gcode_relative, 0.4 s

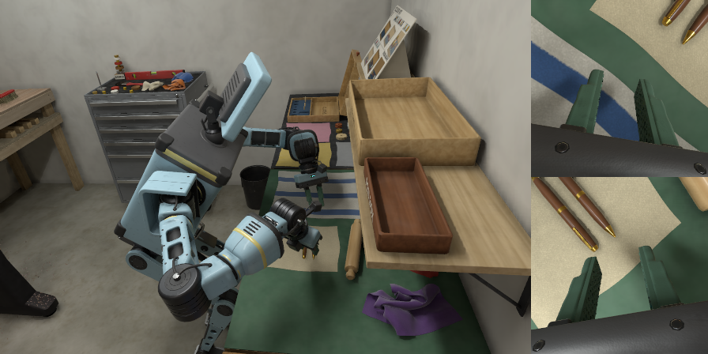R 473 -261 87, 23 39 -89, 86 -51 0, 36. L 492 2 58, 20 -40 -89, -91 -42 -1, 31. Base. Camera 512 -1073 833, -15 84 -52, 99 13 -8

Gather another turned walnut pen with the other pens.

T1 G91 G1 X3.6 Y51.5 Z-5.9 A-0.1 B0.1 C-12.2 S36.4
T2 G91 G1 X25.4 Y52.5 Z0.4 A-0.3 B-0.1 C14.2 S30.4
